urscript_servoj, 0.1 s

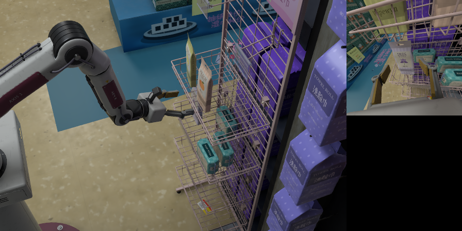R joints -7 60 110 -9 -55 2, 714 114 139, 87 22 -43, 25 -97 0, 94. Camera 353 -882 1343, 20 61 -77, 94 -34 -3
servoj([-0.1149, 1.0492, 1.9238, -0.1489, -0.9594, 0.0300])
rq_move(89)

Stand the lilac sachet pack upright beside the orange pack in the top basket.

servoj([-0.1062, 1.0711, 1.8973, -0.1708, -0.9646, 0.0306])
